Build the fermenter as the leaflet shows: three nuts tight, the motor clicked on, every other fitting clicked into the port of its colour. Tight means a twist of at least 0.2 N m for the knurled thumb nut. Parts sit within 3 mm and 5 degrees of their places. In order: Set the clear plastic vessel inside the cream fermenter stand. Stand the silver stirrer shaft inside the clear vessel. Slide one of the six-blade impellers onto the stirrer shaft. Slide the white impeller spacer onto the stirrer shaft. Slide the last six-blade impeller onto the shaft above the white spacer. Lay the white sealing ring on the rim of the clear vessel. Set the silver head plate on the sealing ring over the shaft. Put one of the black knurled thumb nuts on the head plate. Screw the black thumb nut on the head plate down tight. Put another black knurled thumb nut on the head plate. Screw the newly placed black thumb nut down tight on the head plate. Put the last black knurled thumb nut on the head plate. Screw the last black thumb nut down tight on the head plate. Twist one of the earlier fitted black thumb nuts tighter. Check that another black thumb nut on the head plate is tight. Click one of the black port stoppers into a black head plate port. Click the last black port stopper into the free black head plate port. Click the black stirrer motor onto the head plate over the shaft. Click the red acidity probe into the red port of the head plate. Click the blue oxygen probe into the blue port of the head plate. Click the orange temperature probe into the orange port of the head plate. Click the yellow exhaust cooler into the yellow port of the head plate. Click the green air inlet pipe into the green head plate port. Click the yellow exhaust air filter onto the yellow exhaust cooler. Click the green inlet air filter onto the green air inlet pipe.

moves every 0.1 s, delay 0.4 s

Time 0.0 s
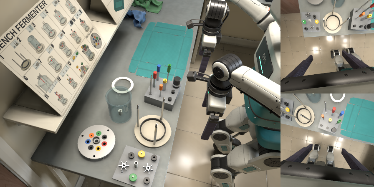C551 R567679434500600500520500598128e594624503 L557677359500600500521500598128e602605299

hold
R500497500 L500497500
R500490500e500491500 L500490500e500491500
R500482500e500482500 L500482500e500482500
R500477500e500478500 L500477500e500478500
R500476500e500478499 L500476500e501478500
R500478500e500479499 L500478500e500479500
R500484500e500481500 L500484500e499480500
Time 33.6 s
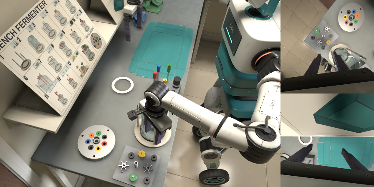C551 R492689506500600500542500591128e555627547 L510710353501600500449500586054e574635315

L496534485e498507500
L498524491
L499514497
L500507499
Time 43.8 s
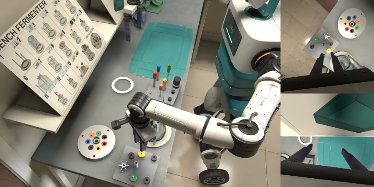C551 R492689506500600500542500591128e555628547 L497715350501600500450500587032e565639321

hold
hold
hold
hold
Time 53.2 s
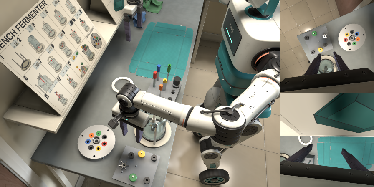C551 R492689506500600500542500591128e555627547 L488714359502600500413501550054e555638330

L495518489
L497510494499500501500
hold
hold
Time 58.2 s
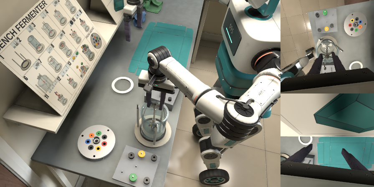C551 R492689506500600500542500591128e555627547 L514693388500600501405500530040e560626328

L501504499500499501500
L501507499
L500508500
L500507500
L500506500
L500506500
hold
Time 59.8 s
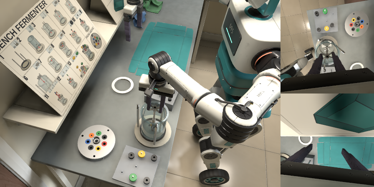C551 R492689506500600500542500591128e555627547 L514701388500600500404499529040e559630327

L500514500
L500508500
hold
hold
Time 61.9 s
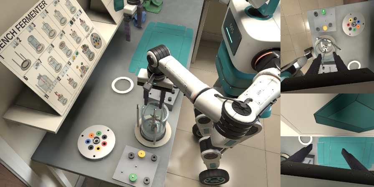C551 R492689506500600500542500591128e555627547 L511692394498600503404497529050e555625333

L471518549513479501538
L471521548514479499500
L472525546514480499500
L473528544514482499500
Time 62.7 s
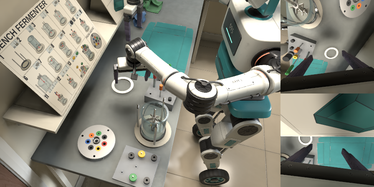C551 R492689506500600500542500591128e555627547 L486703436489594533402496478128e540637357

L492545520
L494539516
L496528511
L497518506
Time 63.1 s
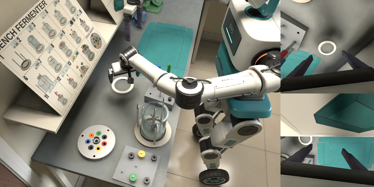C551 R492689506500600500542500591128e555627547 L478720452487590541405501469128e537650371

L498508502
hold
L500500500
hold
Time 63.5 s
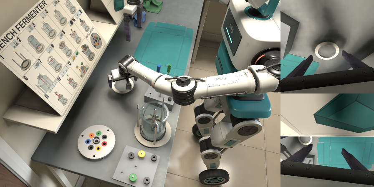C551 R492689506500600500542500591128e555627547 L476735458487590542405500469128e537657379

hold
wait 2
L499505503
L498510506
L499511507
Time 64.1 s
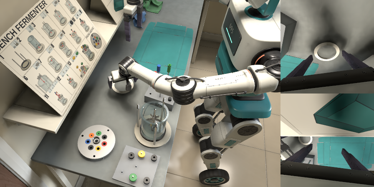C551 R492689506500600500542500591128e555627547 L476736459486590542405500468128e537658379

L499508505
L499506502
L499505502
hold
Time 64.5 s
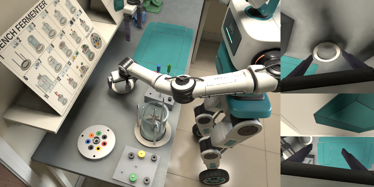C551 R492689506500600500542500591128e555627547 L476740461486590542405500469128e538660383

hold
hold
L500500500500500500481
hold
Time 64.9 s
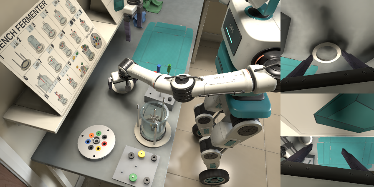C551 R492689506500600500542500591128e555627547 L475742462486590542405500468128e538661385

hold
hold
hold
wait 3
L500492500
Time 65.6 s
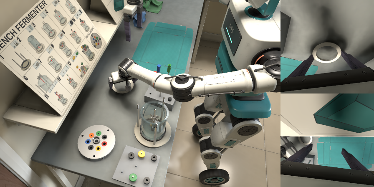C551 R492689506500600500542500591128e555627547 L475742462486590542405500468119e538661385

L500481499
L503468495
L507458492
L512454484e498469467
L516456478e501469463
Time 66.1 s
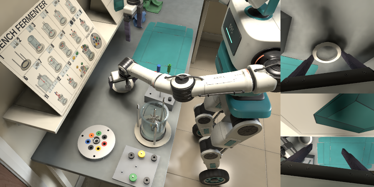C551 R492689506500600500542500591128e555627547 L475738461486590542405500468119e538659383

L520461473
L522465469
L523468465
L524471463
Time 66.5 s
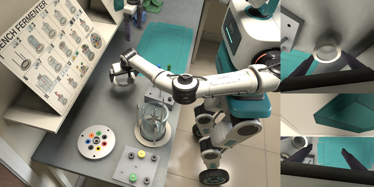C551 R492689506500600500542500591128e555627547 L480719455485590542405499468119e537646369

L524474461
L524477458
L524481457500501500500
L523483456
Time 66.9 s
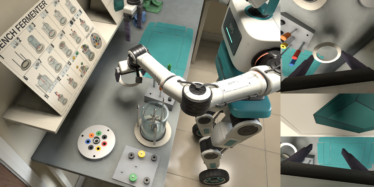C551 R492689506500600500542500591128e555627547 L490705440485590542405499468119e542638350

L522485454
L521487453e535495466
L521490453
L520492453
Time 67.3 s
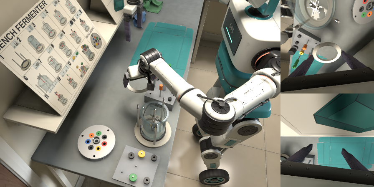C551 R492689506500600500542500591128e555627547 L500696421485589542405498469119e554634332

L517495457
L514500464
L510504476
L505505487
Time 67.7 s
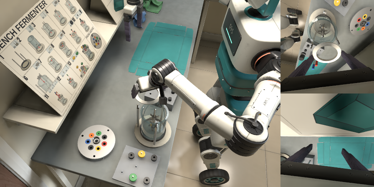C551 R492689506500600500542500591128e555627547 L509691401485589542405499469119e570634317

L502503494
hold
hold
hold
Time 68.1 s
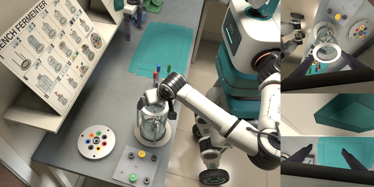C551 R492689506500600500542500591128e555627547 L514692390485590542405499469119e580636312

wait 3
L499503500499500499500
L499506500499500498500
L499511500
L500514500
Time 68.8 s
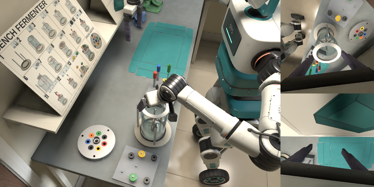C551 R492689506500600500542500591128e555627547 L514692389486590542405499469119e580637312

L501515500
L500514500
L500512500
L500508500
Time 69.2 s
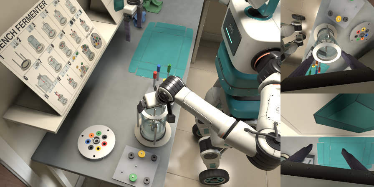C551 R492689506500600500542500591128e555627547 L514696389487590541405501469119e579637312

L500504500
hold
hold
hold
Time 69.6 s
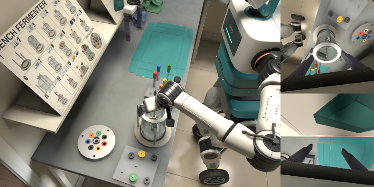C551 R492689506500600500542500591128e555627547 L514701389487590541405500469119e579639312

L500501500500500500510
hold
hold
hold
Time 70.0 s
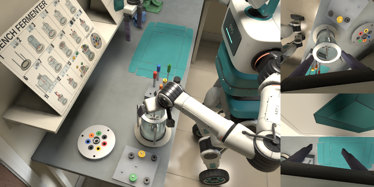C551 R492689506500600500542500591128e555627547 L514701389487590541405500469119e579639312

L500498500
L498492500
L493485498500499499500
L479482492501496498500e491491505
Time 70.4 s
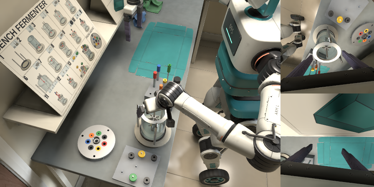C551 R492689506500600500542500591128e555627547 L514702389487590541405500469128e579639312

L465482486501492496460
L457490482502489494460
L453498481502486494460
L452507480501484494460
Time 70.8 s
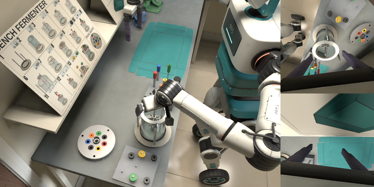C551 R492689506500600500542500591128e555627547 L509696387487590541406502466128e577637313

L452512480501483495460
L453519480499482499462
L454525480496481503500
L456531483495480505500
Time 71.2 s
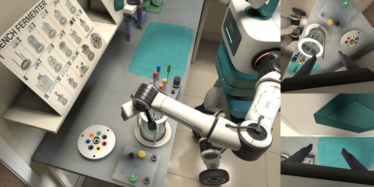C551 R492689506500600500542500591128e555627547 L489694379488590541415512449088e566636320

L458535487496481506500e485508515
L462539493496484507500
L467542497496488507500
L474540502497493505500
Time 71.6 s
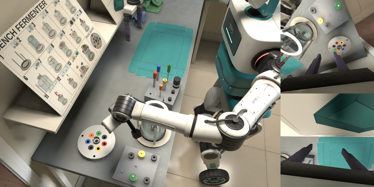C551 R492689506500600500542500591128e555627547 L469705371477591533432510427050e557639328

L481534505
L488525505499499502500
L494515504
L497507502
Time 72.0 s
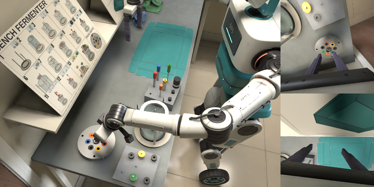C551 R492689506500600500542500591128e555627547 L455722370465590524446501416050e550646336

L499502500
hold
hold
hold
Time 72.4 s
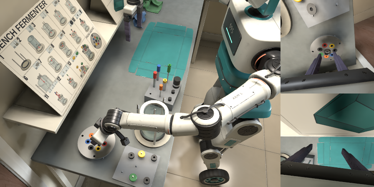C551 R492689506500600500542500591128e555627547 L451729372463590523447500415050e548650341

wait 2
L497505501
L494510502
L494513504
L494512503
L496510502
